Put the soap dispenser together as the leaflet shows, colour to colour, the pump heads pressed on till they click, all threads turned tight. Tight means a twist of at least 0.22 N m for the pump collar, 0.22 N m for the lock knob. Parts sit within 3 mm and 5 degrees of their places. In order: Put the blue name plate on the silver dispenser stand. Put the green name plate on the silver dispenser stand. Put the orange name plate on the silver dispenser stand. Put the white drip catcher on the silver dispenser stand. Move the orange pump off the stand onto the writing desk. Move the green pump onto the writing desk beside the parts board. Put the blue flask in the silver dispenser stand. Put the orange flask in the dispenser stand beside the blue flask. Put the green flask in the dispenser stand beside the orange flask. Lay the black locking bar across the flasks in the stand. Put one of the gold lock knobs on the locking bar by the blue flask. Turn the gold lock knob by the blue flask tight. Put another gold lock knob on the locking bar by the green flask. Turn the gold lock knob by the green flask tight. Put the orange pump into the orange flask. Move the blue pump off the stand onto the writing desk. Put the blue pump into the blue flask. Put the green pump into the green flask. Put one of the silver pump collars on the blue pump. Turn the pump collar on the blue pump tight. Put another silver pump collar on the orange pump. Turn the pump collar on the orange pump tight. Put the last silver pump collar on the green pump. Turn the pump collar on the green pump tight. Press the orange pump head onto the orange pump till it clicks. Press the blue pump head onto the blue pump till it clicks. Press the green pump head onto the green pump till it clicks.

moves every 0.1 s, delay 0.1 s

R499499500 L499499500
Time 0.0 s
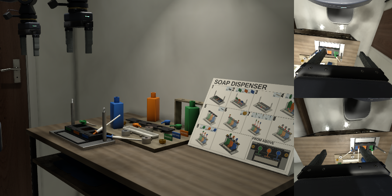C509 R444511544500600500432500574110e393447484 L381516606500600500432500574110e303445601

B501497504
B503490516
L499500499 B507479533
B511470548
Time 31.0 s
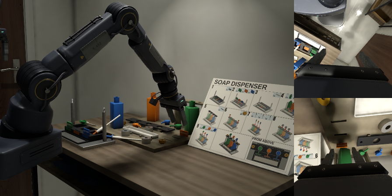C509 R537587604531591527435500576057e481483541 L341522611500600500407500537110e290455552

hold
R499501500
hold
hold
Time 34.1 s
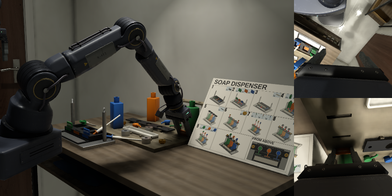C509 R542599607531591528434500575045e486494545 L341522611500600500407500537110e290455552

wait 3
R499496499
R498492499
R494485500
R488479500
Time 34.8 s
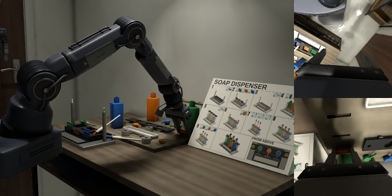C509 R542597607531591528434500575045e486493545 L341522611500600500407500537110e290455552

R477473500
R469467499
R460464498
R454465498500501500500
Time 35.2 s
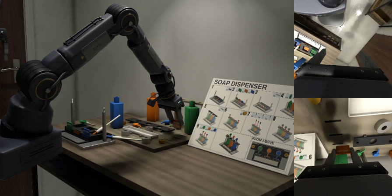C509 R532586607532591528434500575045e480483543 L341522611500600500407500537110e290455552

R449468499
R447473499
R445481499
R442488499
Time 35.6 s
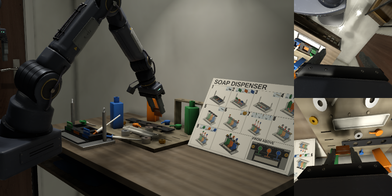C509 R511574607532590528435500576045e466468541 L341522611500600500407500537110e290455552

R440495499e470483502
R438499499e469486504
R439500499e468488505
R440500499500501500500e468490506
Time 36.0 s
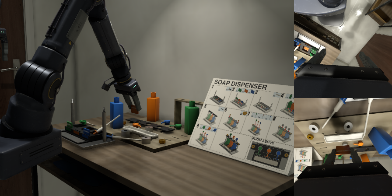C509 R486572607532590528435500576045e452460541 L341522611500600500407500537110e290455552

R439500498e468491507
R438503498e466493509
R439507498e464496513
R441512499499501501500e462500516
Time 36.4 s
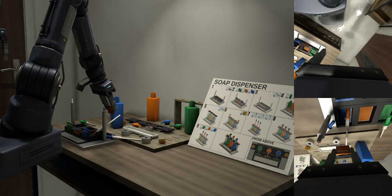C509 R462573606533590528435500576045e438456544 L341522611500600500407500537110e290455552

R442517499e458504520
R445520498e455507522
R453520498e457509520
R462519498e463510517
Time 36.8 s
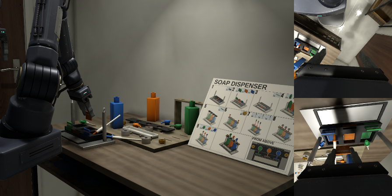C509 R438580606533591527436501577045e421457552 L341522611500600500407500537110e290455552

R475518499e471511514
R485515499e478510512
R494511499e485508509
R498508499501500500500e490506507
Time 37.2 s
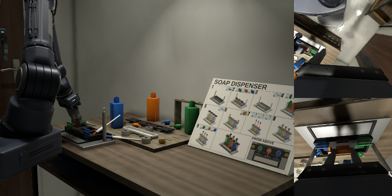C509 R429587606532591527436500577045e407462558 L341522611500600500407500537110e290455552

R500506499e494505505
R500504499e495503504
Re497501502
hold
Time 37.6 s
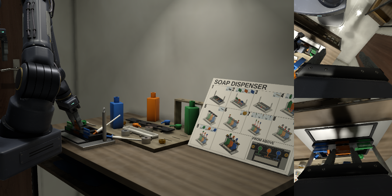C509 R428589606532591527436500577045e404464560 L341522611500600500407500537110e290455552

hold
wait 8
R501500498
hold
R501500498
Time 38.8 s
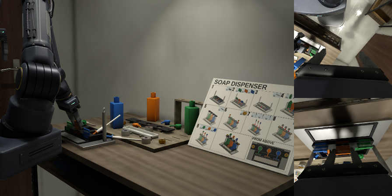C509 R429589606532591527436500577045e404464560 L341522611500600500407500537110e290455552

hold
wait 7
R500500499500500501500
R500502499
R501503499499500501500
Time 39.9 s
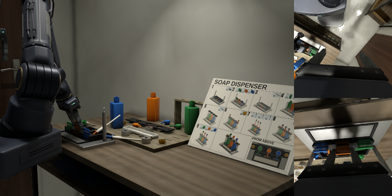C509 R429590606532591527436500577045e404464561 L341522611500600500407500537110e290455552

R501504499
R501505499
R500505499
R500505499
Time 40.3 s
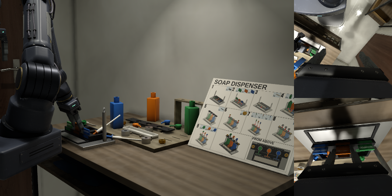C509 R429592606531591526436500577045e404465562 L341522611500600500407500537110e290455552

R500505499
hold
hold
hold
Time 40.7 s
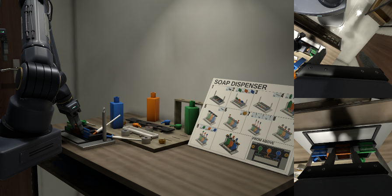C509 R429594606531591526436500577045e401467564 L341522611500600500407500537110e290455552

R500500499500500500510
R500500499500500500509
hold
hold
hold
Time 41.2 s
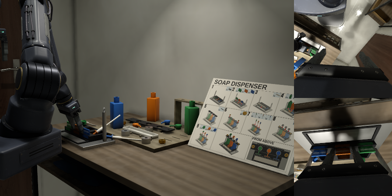C509 R429594606531591526436500577054e401467564 L341522611500600500407500537110e290455552

hold
hold
hold
hold
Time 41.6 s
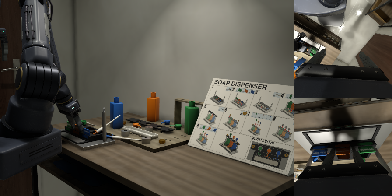C509 R429594606531591526436500577054e401467564 L341522611500600500407500537110e290455552

hold
hold
hold
hold
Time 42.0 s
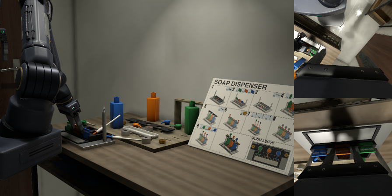C509 R429594606531591526436500577054e401467564 L341522611500600500407500537110e290455552

hold
hold
hold
hold
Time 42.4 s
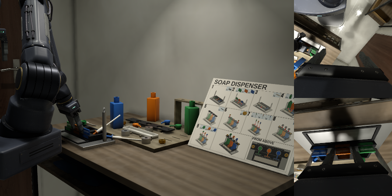C509 R429594606531591526436500577054e401467564 L341522611500600500407500537110e290455552

hold
hold
R500496498
R499492497
R500487496500498500500
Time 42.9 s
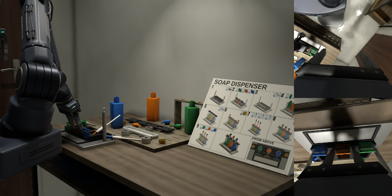C509 R429593606531591526436500577054e401467563 L341522611500600500407500537110e290455552

R502482495498495500500
R511477497495489499500
R522474499492483499463
R535475501489477500500
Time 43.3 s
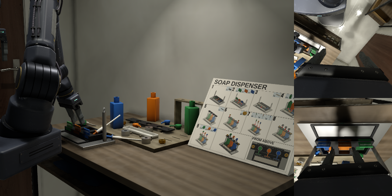C509 R431585605529592525428504569054e413461558 L341522611500600500407500537110e290455552

R543478502487472500500
R548485502486468500500
R551490503486465500500
R552496504487463501500
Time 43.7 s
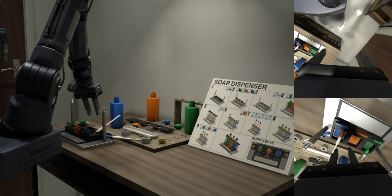C509 R449577606520596518407513534024e441459548 L341522611500600500407500537110e290455552

R554500504487462502500
R555505504488461503500
R553510504490461504500
R551517503491463504500
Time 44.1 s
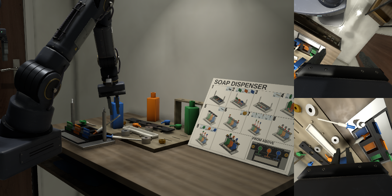C509 R470578608510599508403511479017e460466545 L341522611500600500407500537110e290455552

R545523502493467504500
R536526502495473504500
R525525501497481503500
R515520501498488502500
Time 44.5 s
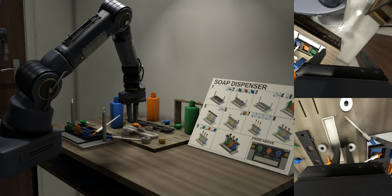C509 R488587610501600501420501440017e474479547 L341522611500600500407500537110e290455552

R506514500
R501507500
hold
hold
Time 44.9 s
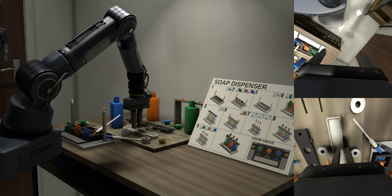C509 R490593610499600500424499435017e478485550 L341522611500600500407500537110e290455552

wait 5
R499499500
hold
hold
R499499499
hold
R499501499
R500504499
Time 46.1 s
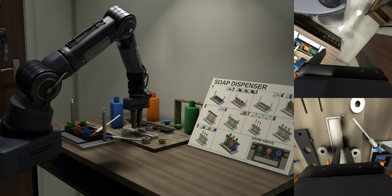C509 R490593610500600500424500435017e478485550 L341522611500600500407500537110e290455552

R500509498
R500512498
R499512499
R499510499
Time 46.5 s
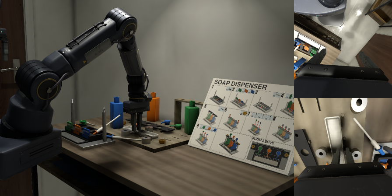C509 R490597610500600500424500435017e479487551 L341522611500600500407500537110e290455552

R500505500
hold
hold
R499499499500500500483
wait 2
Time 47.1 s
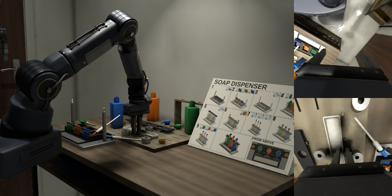C509 R490599610500600500424500435017e479489552 L341522611500600500407500537110e290455552

hold
hold
hold
hold
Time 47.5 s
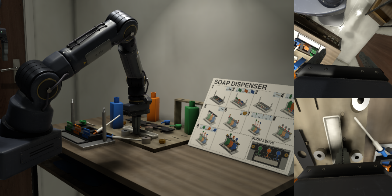C509 R490599610500600500424500435002e479489552 L341522611500600500407500537110e290455552

hold
R498496500
R496490500
R494478501
R493467502
R493455501
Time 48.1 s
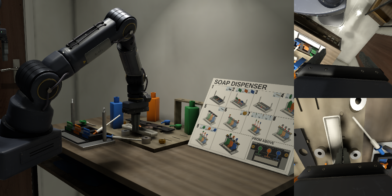C509 R489595610500600500424500435002e478486551 L341522611500600500407500537110e290455552

R494446501
R496440500
R495440499
R488447497
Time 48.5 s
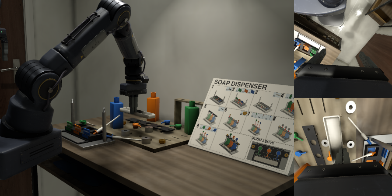C509 R487574611500600500424500435002e473476544 L341522611500600500407500537110e290455552

R478458495
R465472492
R453484490
R444493489
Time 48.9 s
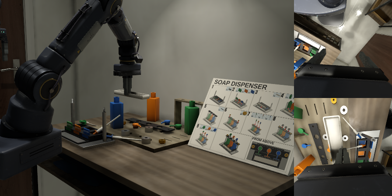C509 R479556609500600500424500435002e466467537 L341522611500600500407500537110e290455552

R439497488e486489492
R437499487500501500500
R439501487
R442506488
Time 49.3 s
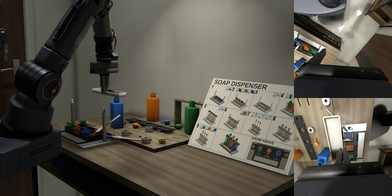C509 R454555604500600500424500435002e460462534 L341522611500600500407500537110e290455552

R446514488
R455525490
R462536492
R470547494
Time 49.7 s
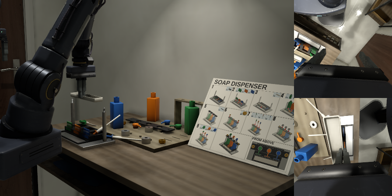C509 R432561600500600500423500436002e455460537 L341522611500600500407500537110e290455552

R475553494
R480552494500501501500
R483544495
R489533497
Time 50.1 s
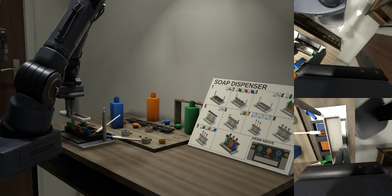C509 R421581597500600499423499436002e452466553 L341522611500600500407500537110e290455552

R493525498
R497517498
R499511499
R500506499
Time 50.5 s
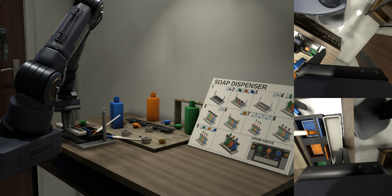C509 R418593597499600500423499436002e449471562 L341522611500600500407500537110e290455552

R500503499
R500501499
hold
hold
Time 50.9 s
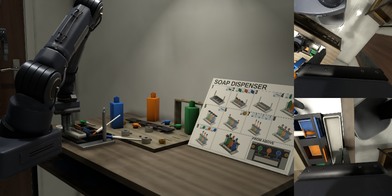C509 R418595597499600500423499436002e448472564 L341522611500600500407500537110e290455552

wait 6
R500501499
R501503499
R501504499500499501500
R500504499
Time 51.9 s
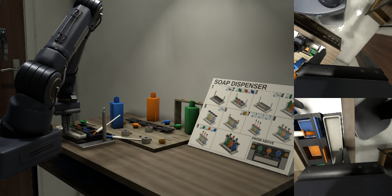C509 R418596597499600500423499436002e448473564 L341522611500600500407500537110e290455552

R500505499
R500505499
R500505499
R500505499
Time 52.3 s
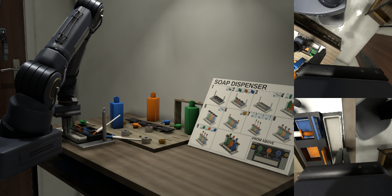C509 R418598597498600500423499436002e449474566 L341522611500600500407500537110e290455552

R500504499
hold
hold
hold
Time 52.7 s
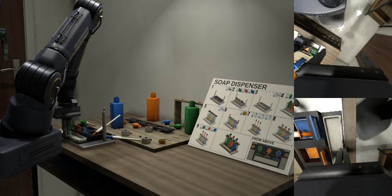C509 R418600597499600500423499436002e448475567 L341522611500600500407500537110e290455552

hold
hold
R501501499
hold
hold
hold
R500499499500500500500
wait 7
R500499499500500500511
hold
hold
hold
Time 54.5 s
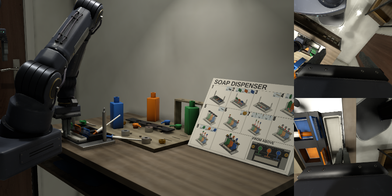C509 R418599597499600499423499436002e448475567 L341522611500600500407500537110e290455552

hold
R500500499
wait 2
R500499499
R501496499500501500500
R502492500500502500500
